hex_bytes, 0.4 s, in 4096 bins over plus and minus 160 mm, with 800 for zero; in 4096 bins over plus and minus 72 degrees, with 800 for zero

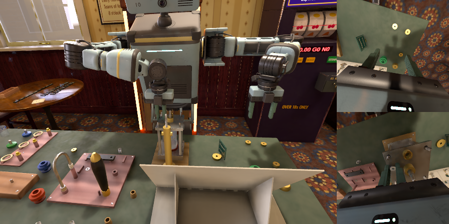R -49 385 679, 0 100 0, 99 0 -13, 16. L 366 384 658, 0 100 0, 99 0 -12, 70. Base. Camera 1346, -2 47 88, 100 5 0

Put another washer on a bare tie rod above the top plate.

7F28007F4802804801B878008008008008008005E3800800800
